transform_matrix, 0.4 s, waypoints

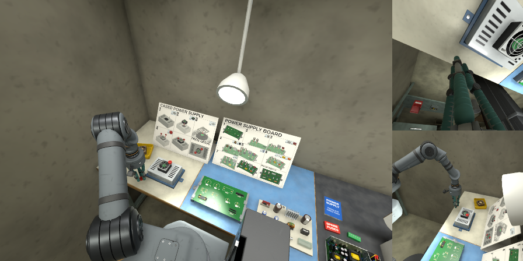R 482 -289 63, 1 -1 -100, -33 -94 0, 20. Base. Camera -25 92 881, 32 -69 -65, -91 -42 0
matrix: 0.945 -0.328 0.009 0.482 -0.328 -0.945 -0.007 -0.289 0.011 0.004 -1.000 0.063; gripper: 0.020
base: 0.000 0.000 0.000

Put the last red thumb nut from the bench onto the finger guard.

matrix: 0.839 0.545 0.005 0.464 0.545 -0.839 -0.004 -0.316 0.002 0.006 -1.000 0.115; gripper: 0.010
